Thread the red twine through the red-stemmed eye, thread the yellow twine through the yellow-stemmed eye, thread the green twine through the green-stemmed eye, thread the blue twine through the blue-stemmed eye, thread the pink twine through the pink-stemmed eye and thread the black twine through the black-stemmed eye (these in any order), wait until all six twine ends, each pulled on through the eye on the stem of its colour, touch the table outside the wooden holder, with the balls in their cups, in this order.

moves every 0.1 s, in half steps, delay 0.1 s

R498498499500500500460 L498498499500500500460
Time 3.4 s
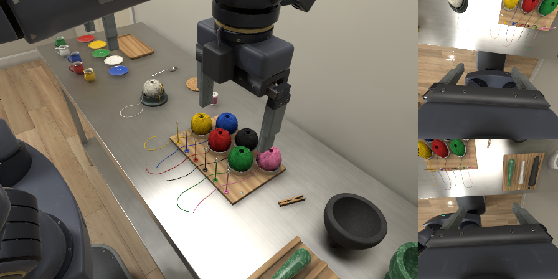C543 R510566328500600500564500423110e450516279 L443570403500600500564500423110e365514400

R498506499502500501460 L502504494500500500460
R500516500503500502460 L510514490500498500460
R504538498508502506500 L525532476500494500500
R508560499513502509500 L543548462500492500460
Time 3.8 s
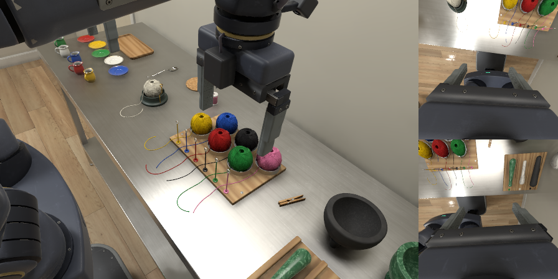C543 R511569328499600502563502423110e450516279 L445572401500600500564500424089e366514400

R513582499518502513500 L555562449500490500460
R516596499520502517500 L564572440500490500460
R516604499521502518460 L567578440501488498465
R514606498524502518460 L568578438500488497500
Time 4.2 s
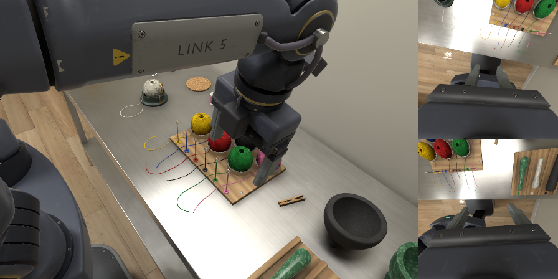C543 R514586328488598514561518423085e453517279 L457586391499600500570501428032e378515398

R514606498524502518460 L567578440500488497500
R516604499523502517460 L567576440498488499500
R514600501521502515500 L569578439498488499500
R513590499521502513500 L569578439498488499500
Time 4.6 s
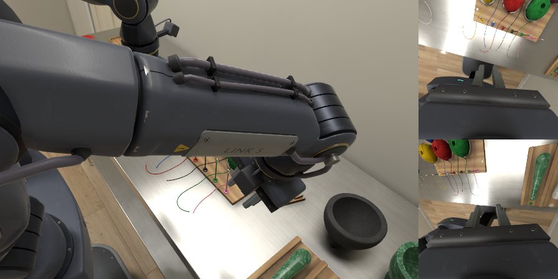C543 R517609328476592530556539427028e464521281 L471602378499600500576501435018e396518393

R508566499516502509500 L567576440501488498500
R503544500510502507500 L567576440501488498500
R502520501505500504500 L567576440500488497500
L568578441500488497500
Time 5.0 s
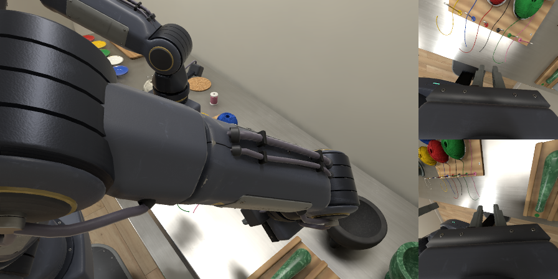C543 R519622327470587539552550431024e475527281 L486618366499600501581501441018e414527384

L561578448500490497500
R497498500 L548578458498492499500
L529576474498494499500
L513572489
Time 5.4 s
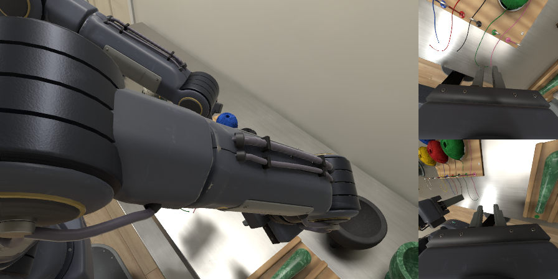C543 R520622327470587540553550431024e476528281 L497635356499600500585501447018e428540376

L501562498
L499546502
L497526500
L497512500
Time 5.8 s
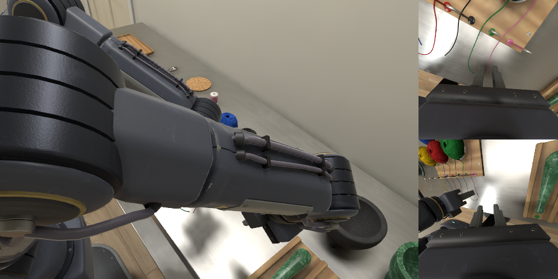C543 R520622327470587539553550431024e476528281 L498647355500600500585500448018e433547374

hold
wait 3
R494496501 L497496500
L496494499
hold
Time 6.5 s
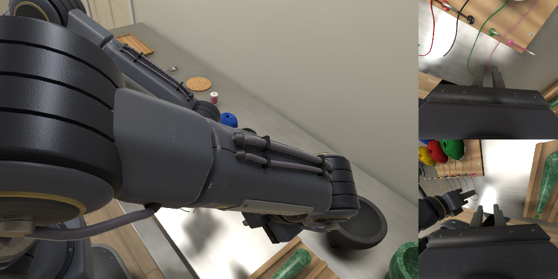C543 R519622327470587539553550431024e476528281 L498647355500600500585500448018e434548374

hold
L497500500
hold
L497502500
L497506500500498500500
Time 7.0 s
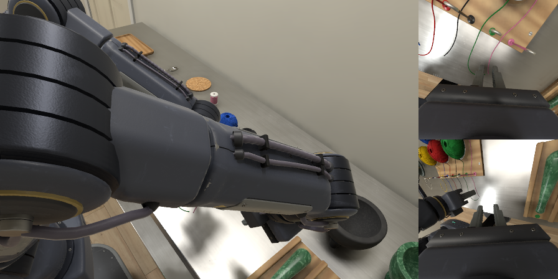C543 R519622327470587539553550431024e475528281 L498647355500600500585500448018e434547374

L499510502
L500510500
L500510500501498498500
L498510499
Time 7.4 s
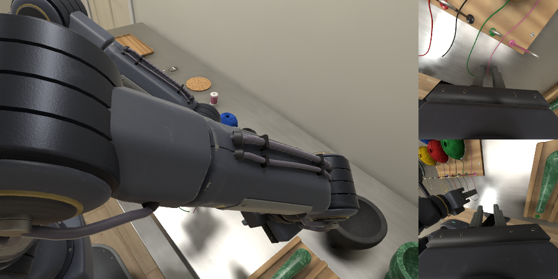C543 R519622327470587539553550431024e475528281 L498649355500600500586500449018e434549374

L497512500500498500500
L497512500
L497510500
L497510500
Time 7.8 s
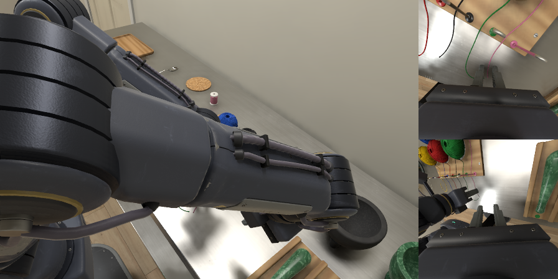C543 R519622327470587539553550431024e475528281 L498652355500600500586500450018e435550373

L497510500
L497512500
L497510500
L497510500
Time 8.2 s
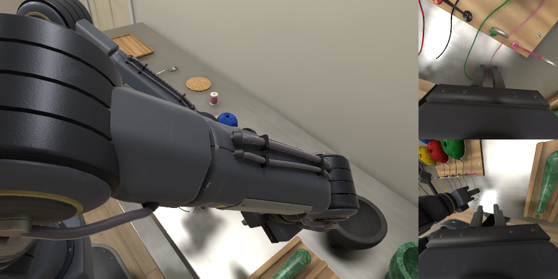C543 R519622327470587539553550431024e475528281 L498654355500600500586500450018e436551373

L497498500
hold
hold
hold
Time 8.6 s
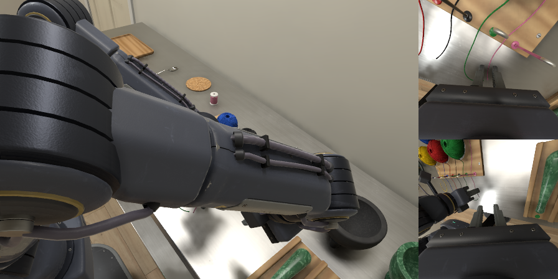C543 R519622327470587539553550431024e475528281 L498654355500600500586500450018e436551373

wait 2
L497500500
L497500500500500500497
L497502500500500500496
hold
L497502500500500500497
hold
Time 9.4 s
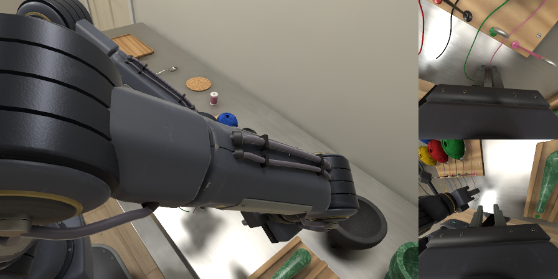C543 R519622327470587539553550431024e475528281 L498654355500600500586500450014e436551373

L497502500500500500497
hold
L497502500500500500497
hold
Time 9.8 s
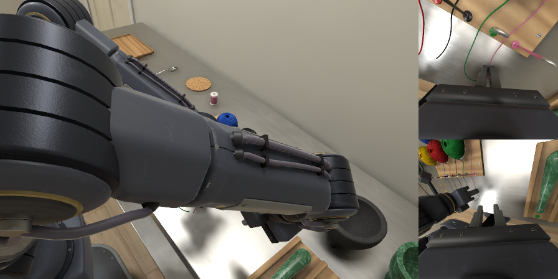C543 R519622327470587539553550431024e475528281 L498654355500600500586500450006e436551373

hold
L497500500
R496498505 L497488500
R496498509503502500500 L499472502498504499500
R493500520506502502500 L500444503496512495500
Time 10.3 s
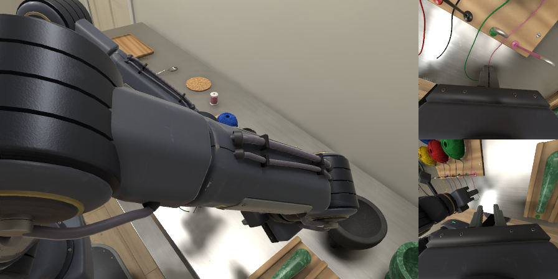C543 R519622328470587540553550431024e475528281 L498653355500600500586500449001e436551373

R493500527508502503500 L504420508493520490500
R490502540510504503500 L511398515485534479500
R487502548513506502500 L521394525477546471500
R486504557518506503500 L542412541468544462500
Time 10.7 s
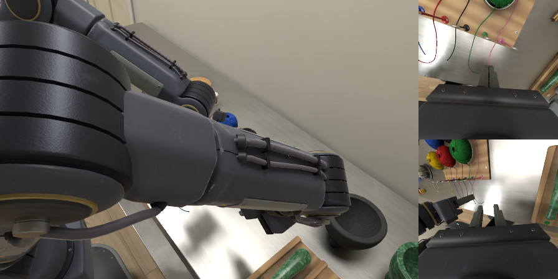C543 R518622334469583546550555433024e477529281 L500636357509599492575488435001e430542379

R487504562519506504500 L564436555462536460500
R489504559518506503500 L574470562462522464500
R488502553516504502500 L576492556464514468500
R490502545513504502500 L564512532467508474500
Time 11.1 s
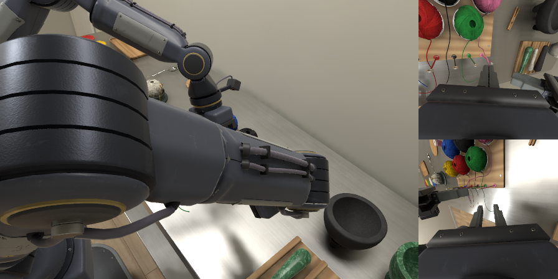C543 R516623345469577556546563438024e480531282 L512626366527590467553457427001e425542402

R491500533510504503500 L548522506472506477500
R493500522509502502500 L530524490480504483500
R495498514 L518522489487502488500
L509512492
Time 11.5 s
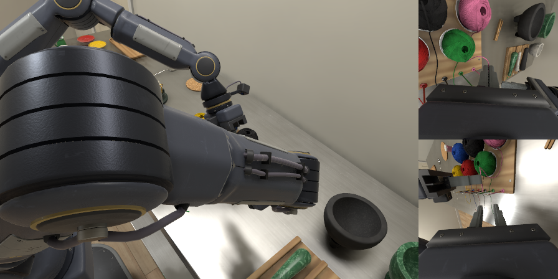C543 R515624353469572563544569443024e482532282 L523630369539576448541435436001e428555415

L501504498
hold
hold
hold
R495504504 L495498494
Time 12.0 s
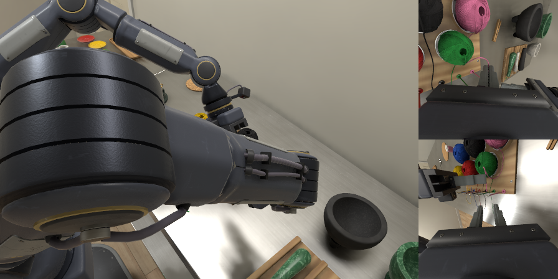C543 R515624353469572563544569443024e482533282 L524631368540574447540433437001e429558416

R493510510 L492498487
R488518516 L491496486
R486524522 L487498491
R484528525 L482500491
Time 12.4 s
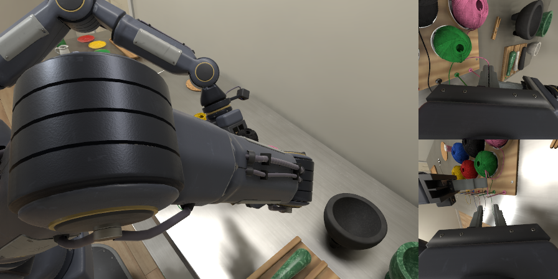C543 R514627355469572563544569443024e483533283 L523631366540574447540433437001e429557415

R484526525 L477500491
R487520521 L478500489
R492512514 L480500490
R495506506 L486500495
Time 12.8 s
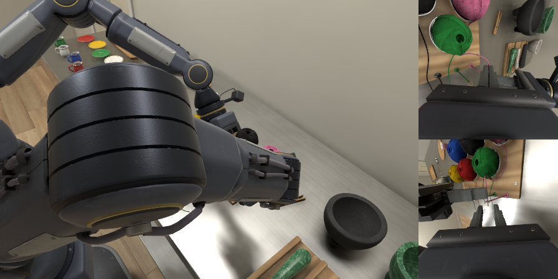C543 R512632360469572563544569443024e486536285 L519631364540574447540433437001e427555416

R496502502
hold
hold
R497498500500500500497
R497498500500500500496
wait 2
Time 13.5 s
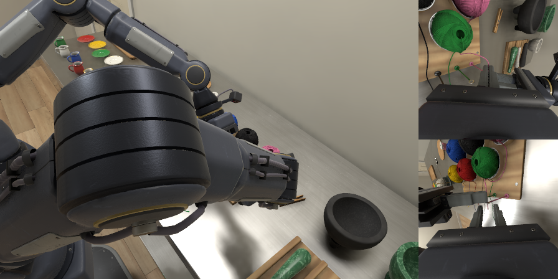C543 R511633361469572563544569443024e487537285 L518631364540574447540433437001e427554416

hold
R497498500500500500497
hold
R497498500500500500497
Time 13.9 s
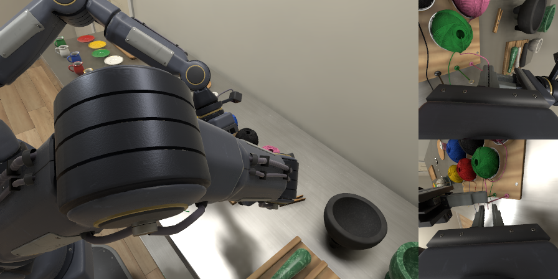C543 R511633361469572563544569443017e487537285 L518631364540574447540433437001e427554416

hold
R497498500500500500497
hold
R497498500501500498497
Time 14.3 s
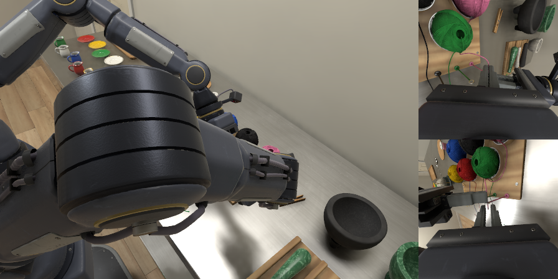C543 R511633361469571563544569443011e487537285 L518631364540574447540433437001e427554416

hold
R498498499500500500497
hold
hold
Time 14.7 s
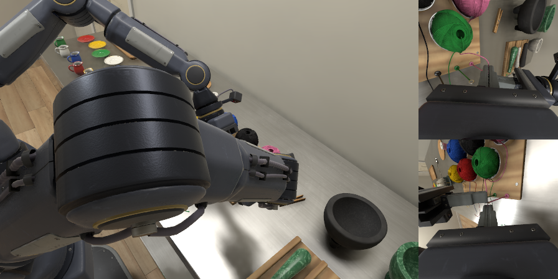C543 R511633361469571563544569443000e487537285 L518631364540574447540433437001e427554416

L496498499500500500514
hold
hold
hold
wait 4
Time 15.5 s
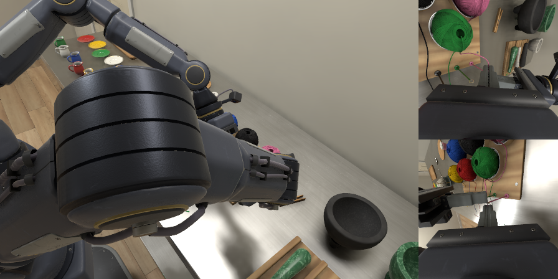C543 R511633361469571563544569443000e487537285 L518631364540575447540433437001e427554416

hold
hold
hold
L492492504
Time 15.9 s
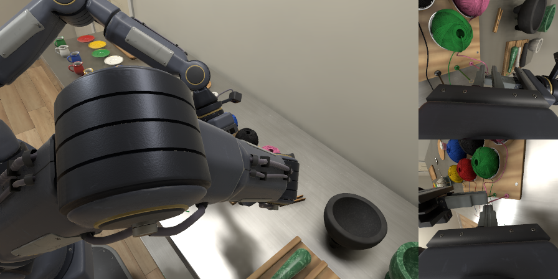C543 R511633361469571563544569443000e487537285 L518631364540575447540433437015e427554416

L486482509
L473472510
L460470503
R491500496497500498500 L463476500
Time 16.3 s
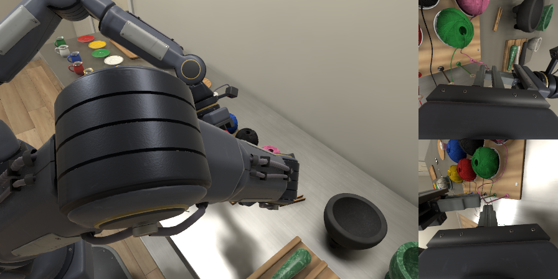C543 R511633361469571563544569443000e487537285 L515628365540574447540433437015e424551417

R483502490492500494500 L478486499
R468510479485500487500 L489490502
R456518468477500481500 L489490502
R448536457466500475500 L484486505
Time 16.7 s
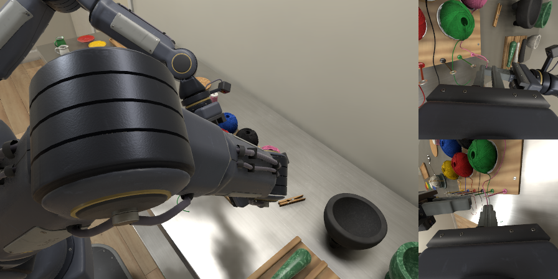C543 R507634358474578557548562438000e484534285 L511625365540574447540433437015e420547418

R450552453460500470500 L482482507500498500500
R454566454458500469500 L480480510502492501500
R465564460463500470500 L477482508505484504500
R474552468471500476500 L475482507508478506500
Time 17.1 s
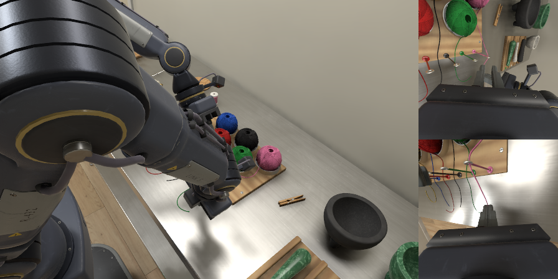C543 R498646349491593534557533425000e477527291 L507622367542575449543434438015e417544419

R481534479480500483524 L475484507508470509500
R490516490489500492500 L478488506510468510500
R495506496 L478490503509466512506
R492500494 L480494500509464512500
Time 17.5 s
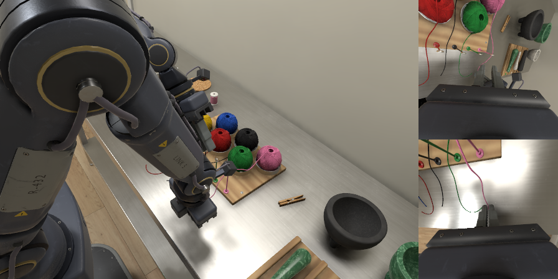C543 R495652345500597522560518422011e475525302 L503619368546581463558441444015e411533410

R484496488500500503500 L480498497508464513500
R473492480500498507500 L482500494508464513500
R465490474500498510500 L482504494508466513500
R464478471499498512500 L483508490506466512500
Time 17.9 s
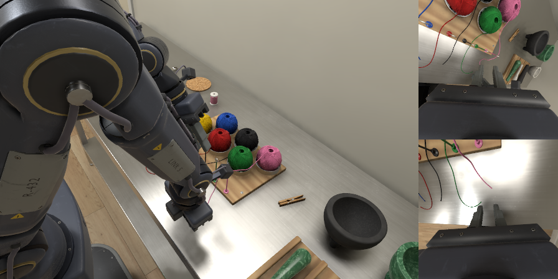C543 R491651342497598522560519422024e474524300 L500619368546586479576449459021e408526395

R471462471501498513500 L484510488505464514500
R494442471501496516500 L485512487504464515500
R520426470504496518500 L485510487502466514500
R551424471509498519500 L485512487502466514500
